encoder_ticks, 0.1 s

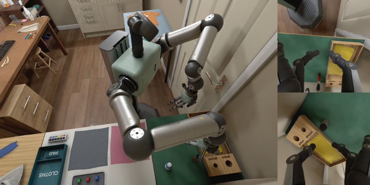R joints 123 39 -117 100 -72 21 -29, 574 -216 157, 12 9 -99, -99 3 -12, 44, tips 0 -32 145, 23 102 129, 0 30 147, -23 103 129. L joints 127 10 -107 115 -65 28 54, 403 -14 151, 0 0 -100, 79 62 0, 24, tips 0 22 145, 23 -102 129, 0 -20 146, -23 -102 129. Torso joints 627. Base. Camera 401 -512 917, -34 47 -81, 85 52 -6
3450,2492,716,3183,1225,2283,1720,44,0,-32,145,23,102,129,0,30,147,-23,103,129,3492,2160,833,3359,1309,2371,2667,24,0,22,145,23,-102,129,0,-20,146,-23,-102,129,627,0,0,2048

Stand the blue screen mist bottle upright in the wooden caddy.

3486,2559,705,3253,1235,2260,1874,44,0,-32,145,23,102,129,0,30,147,-23,102,129,3492,2160,834,3359,1309,2375,2668,24,0,22,145,23,-102,129,0,-20,146,-23,-102,129,628,0,0,2048
